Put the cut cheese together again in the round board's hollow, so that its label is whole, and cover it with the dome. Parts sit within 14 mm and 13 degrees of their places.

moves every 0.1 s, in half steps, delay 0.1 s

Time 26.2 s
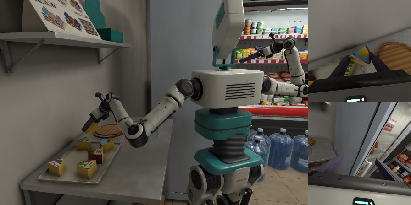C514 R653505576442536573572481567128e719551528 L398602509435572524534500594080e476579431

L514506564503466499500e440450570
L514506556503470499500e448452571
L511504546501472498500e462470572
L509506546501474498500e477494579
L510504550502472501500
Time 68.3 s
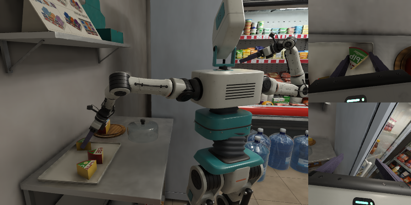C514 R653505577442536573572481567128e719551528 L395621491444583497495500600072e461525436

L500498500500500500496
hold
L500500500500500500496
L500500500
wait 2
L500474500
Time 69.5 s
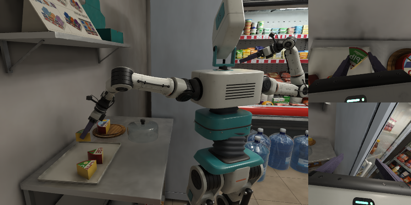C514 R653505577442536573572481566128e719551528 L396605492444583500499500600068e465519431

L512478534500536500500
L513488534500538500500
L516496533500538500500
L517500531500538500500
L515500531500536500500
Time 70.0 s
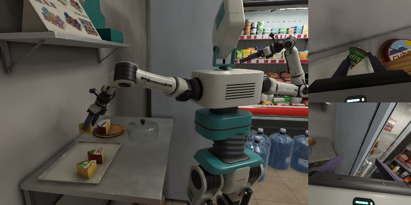C514 R653505577442536573572481567128e719551528 L400599501447583518532500595068e469515428

L517500531500536500500
L517500531500538500500
L517500531502538501500
L517500531502536501500
L519500532499536502500
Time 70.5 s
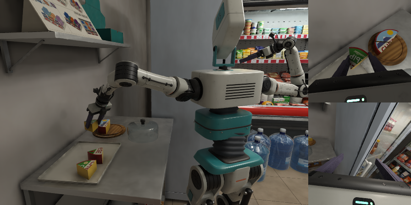C514 R653505577442536573572481567128e719551528 L404599509457583536563499578068e470514426

L519500532499538502500e495522496
L519500530500538500500
L519500530500538500500
L519500530500538500500
L518500527499538502500
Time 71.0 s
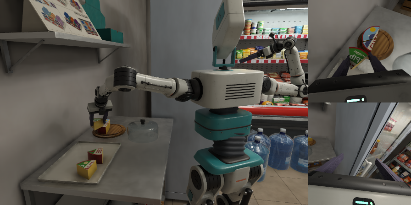C514 R653505576442536573572481567128e719551528 L409599518472583548586500551068e468520426

L520502528499538502500
L520500528500538500500
L520500528500538500500
L520500528500536500500
L521502526499536502500
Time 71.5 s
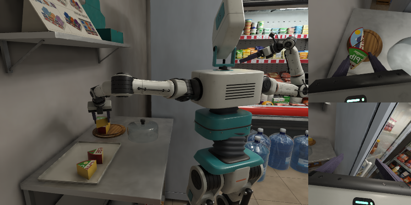C514 R653505577442536573572481567128e719551528 L414600525491583555599500517068e464527429

L519500526499538502500
L519500526500538500500
L519500526500536500500
L521500526500536500500
L519500526500536500500
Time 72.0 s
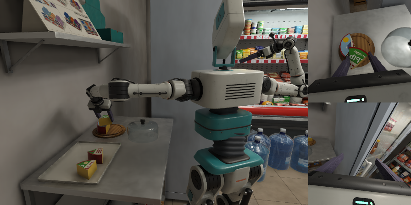C514 R653505577442536573572481567128e719551528 L420600533510583555598500482068e460533438

L519500524502538501500
L519500524502538501500
L519500524500536500500
L519502524499536502500
L517502523499536502500
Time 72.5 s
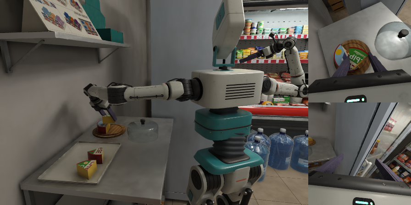C514 R653505576442536573572481567128e719551528 L425600539527583549587500451068e455540451

L517500523500536500500
L517500523500536500500
L516502520500536500500
L516500520500534500500
L513500517500528500500
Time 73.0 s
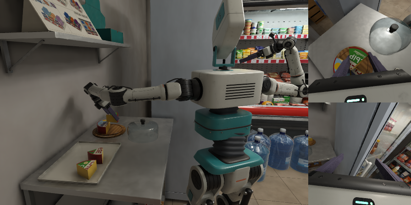C514 R653505577442536573572481567128e719551528 L430601545544583535563500422068e454546468

L511500512499520502500
L507500505499510502500
L502498501500504500500
hold
hold
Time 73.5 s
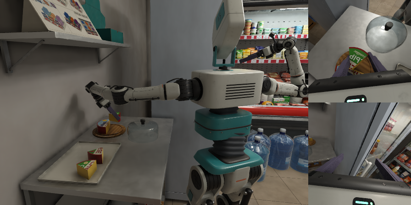C514 R653505577442536573572481567128e719551528 L433601548548583527549500413068e454547478

hold
hold
L500500500
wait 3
L499524502500498500500
L499548504500496500500e503512499
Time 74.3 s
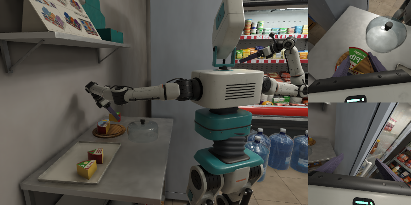C514 R653505577442536573572481567128e719551528 L433601548549583527549500413068e454547478

L499558504e504512501
L499556502500498500500
L499542504
L497526508
L498516506
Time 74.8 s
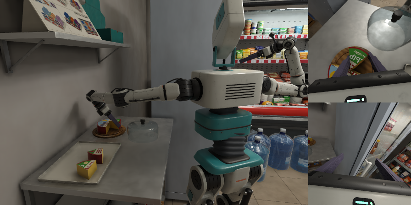C514 R653505577442536573572481567128e719551528 L432614549548583528551499414068e455551480

L499512502500500500510
L500506500502500501507
hold
L500500500500500500500
L500500500
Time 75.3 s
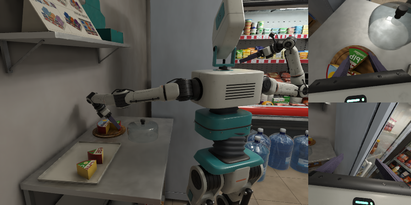C514 R653505577442536573572481567128e719551528 L432618550548583529551500414068e456552481

hold
hold
hold
L500480500
L500456500
L500440500
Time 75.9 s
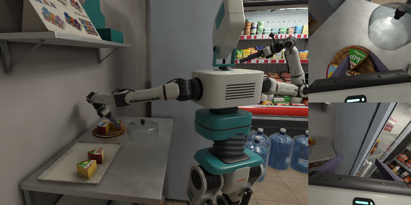C514 R653505577442536573572481567128e719551528 L432616550548583528551500414075e455551481

L498438493499498502500
L495450465496492505500
L493466430492486510529
L489486405492482512500
L490502395489480513500
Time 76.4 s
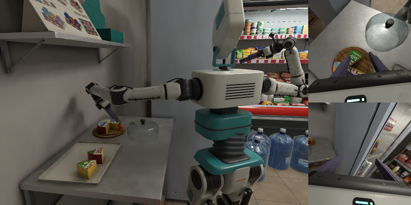C514 R653505577442536573572481567128e719551528 L431602542542586529556500417075e453545468

L489508392489480513500
L488508394487480512500
L489508392487480512500
L489508392487480512500
L489506392485480512500e540462429
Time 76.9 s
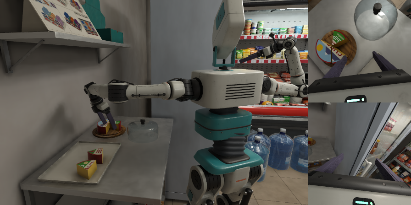C514 R653505576442536573572481567128e719551528 L428604516527593526570500428104e459534439

L490508390483480511500e538472439
L489508392484480509500
L490506390484480509500
L490506390484480509500
L491506391484480509500
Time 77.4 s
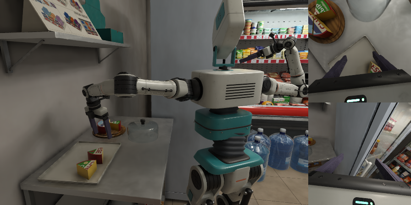C514 R653505577442536573572481567128e719551528 L424606483510598516584500445104e470524421

L491506393482480509500
L491506397483480507500
L493504417485484505500e526486481
L494502439490488505500
L499502468
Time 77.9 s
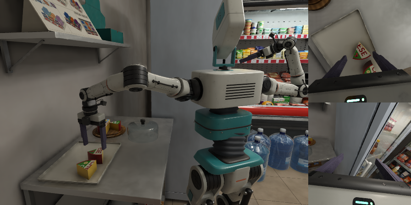C514 R653505577442536573572481567128e719551528 L422607457502600503592500460104e480517413

hold
L500500500498500499500
hold
hold
hold
